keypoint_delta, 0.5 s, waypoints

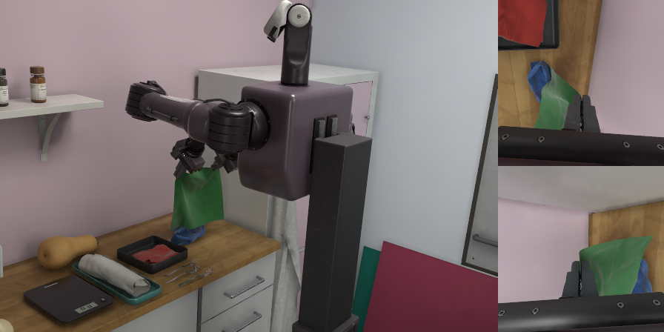R -91 561 1928, -46 63 62, 55 76 -35, 2. L -210 553 1786, -40 81 44, -64 -58 50, 2. Base. Camera 1708, 2 27 96, 100 -6 0

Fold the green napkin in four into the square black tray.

R500500500498496502502503498 L499499501497497502503502498 B500500500
